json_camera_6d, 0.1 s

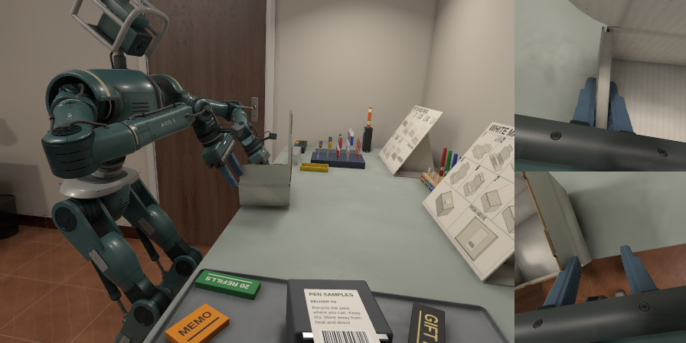R -59 17 879, 44 80 41, -21 53 -82, 48. L 65 24 1178, 58 80 14, -19 30 -94, 12. Base. Camera 1165, 1 -96 -27
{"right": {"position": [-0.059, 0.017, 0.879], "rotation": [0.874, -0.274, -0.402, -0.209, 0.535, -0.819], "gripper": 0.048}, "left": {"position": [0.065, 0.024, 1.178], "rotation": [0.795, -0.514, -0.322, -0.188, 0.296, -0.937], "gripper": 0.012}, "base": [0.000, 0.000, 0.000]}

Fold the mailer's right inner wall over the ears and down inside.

{"right": {"position": [-0.037, 0.005, 0.901], "rotation": [0.895, -0.272, -0.354, -0.224, 0.413, -0.883], "gripper": 0.060}, "left": {"position": [0.063, 0.024, 1.174], "rotation": [0.782, -0.520, -0.344, -0.228, 0.275, -0.934], "gripper": 0.000}, "base": [0.000, 0.000, 0.000]}
